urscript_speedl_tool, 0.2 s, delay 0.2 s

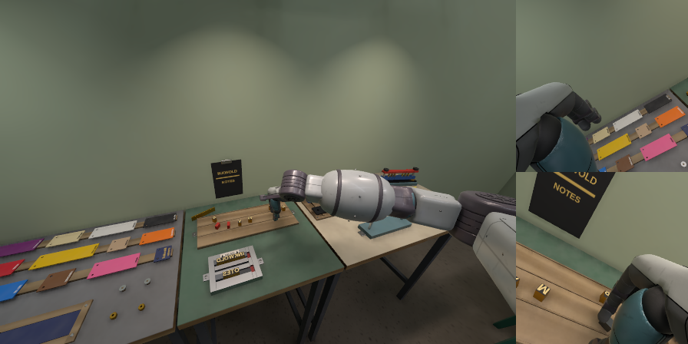R 71 518 570, -1 100 3, -16 -3 99, 13, tips 22 35 153, 23 81 155, 9 54 93. L -508 119 182, 0 100 0, 35 0 -94, 119, tips 22 14 152, 30 -130 154, 6 -130 154. Camera 597, 0 48 88, 100 0 0

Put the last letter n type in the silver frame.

speedl(in_tool([-0.112, 0.133, 0.020, 0.00, 0.00, 0.00]), a=5) # right
rq_move(227) # right
set_thumb([0.000, 0.000, 0.000]) # right
set_index([0.000, 0.000, 0.000]) # right
set_middle([0.000, 0.000, 0.000]) # right
speedl(in_tool([0.000, 0.000, 0.000, 0.00, 0.00, 0.00]), a=5) # left
rq_move(0) # left
set_thumb([0.000, 0.000, 0.000]) # left
set_index([0.000, 0.000, 0.000]) # left
set_middle([0.000, 0.000, 0.000]) # left
